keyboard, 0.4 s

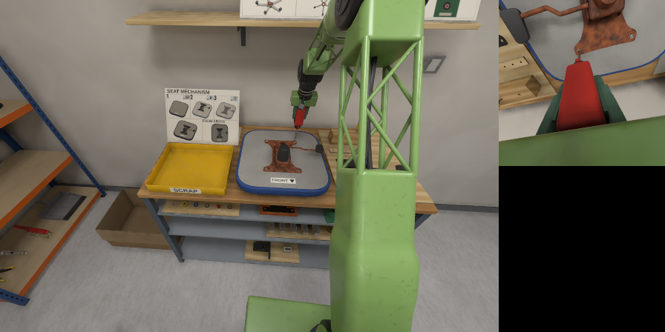R 245 523 894, 1 98 20, -100 0 6, 41. Base. Camera 1534, 0 69 72, 100 0 0

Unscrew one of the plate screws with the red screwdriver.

> r1 x9
